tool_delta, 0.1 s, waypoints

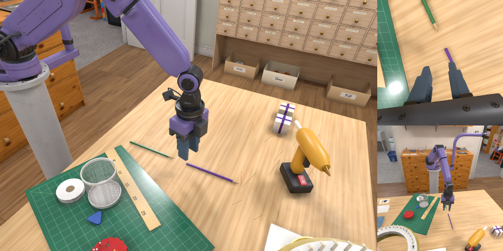R 18 495 495, 2 100 -2, 65 0 76, 32. Camera 577, 2 64 77, 100 -4 0

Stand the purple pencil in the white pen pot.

R487525537497481475500
